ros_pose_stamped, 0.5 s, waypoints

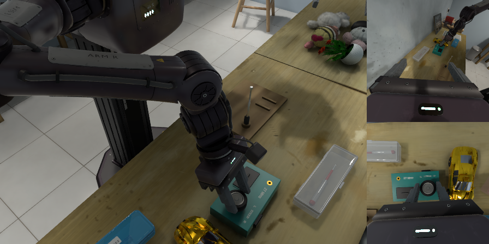R 510 -235 67, 40 0 -92, 0 -100 0, 43. L 502 250 270, 28 -88 -39, -94 -33 7, 110. Base. Camera 633 -543 619, -44 54 -72, 80 59 -5
right_pose: {position: {x: 0.5099, y: -0.2352, z: 0.0666}, orientation: {x: 0.979, y: 0.001, z: 0.202, w: 0.001}}
right_gripper: {position: 0.0428}
left_pose: {position: {x: 0.5022, y: 0.2502, z: 0.2698}, orientation: {x: 0.692, y: -0.464, z: 0.434, w: 0.343}}
left_gripper: {position: 0.1100}
base: {forward: 0.0000, left: 0.0000, turn_left: 0.000}

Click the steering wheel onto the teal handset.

right_pose: {position: {x: 0.5092, y: -0.2354, z: 0.0561}, orientation: {x: 0.979, y: 0.001, z: 0.203, w: 0.001}}
right_gripper: {position: 0.0332}
left_pose: {position: {x: 0.5023, y: 0.2502, z: 0.2698}, orientation: {x: 0.692, y: -0.464, z: 0.434, w: 0.343}}
base: {forward: -0.0001, left: 0.0000, turn_left: 0.000}
